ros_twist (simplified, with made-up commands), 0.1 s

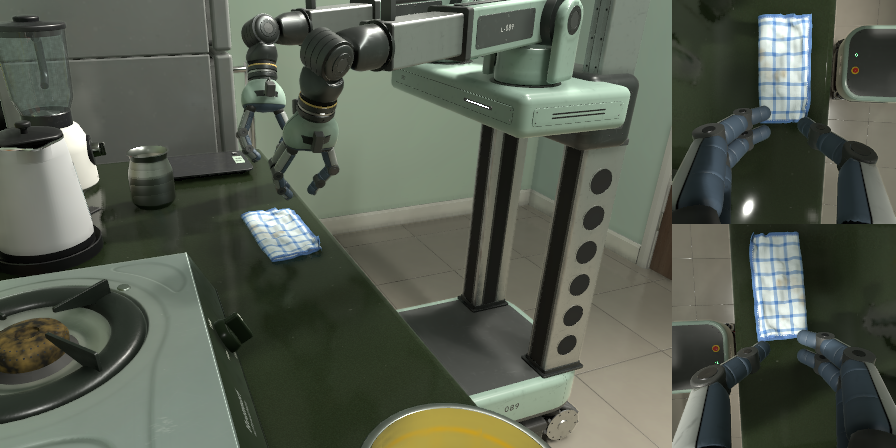R 615 108 128, 9 37 -92, 100 0 9, 28, tips 0 -23 145, 12 22 146, -12 22 147. L 606 316 127, 9 -34 -94, -100 0 -9, 28, tips 0 23 145, 12 -22 146, -12 -22 146. Camera 861 1181 462, -32 -86 -41, -94 35 0

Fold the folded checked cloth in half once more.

right_twist: {linear: {x: 0.002, y: 0.009, z: -0.014}, angular: {x: -0.11, y: -0.04, z: 0.30}}
right_gripper: {position: 0.028}
right_thumb: {thumb_x: 0.000, thumb_y: 0.010, thumb_z: -0.001}
right_index: {index_x: 0.000, index_y: 0.000, index_z: 0.000}
right_middle: {middle_x: 0.000, middle_y: -0.010, middle_z: 0.001}
left_twist: {linear: {x: -0.009, y: 0.015, z: 0.007}, angular: {x: -0.12, y: 0.05, z: 0.00}}
left_gripper: {position: 0.028}
left_thumb: {thumb_x: 0.000, thumb_y: 0.000, thumb_z: 0.000}
left_index: {index_x: 0.000, index_y: 0.000, index_z: 0.000}
left_middle: {middle_x: 0.000, middle_y: 0.000, middle_z: 0.000}
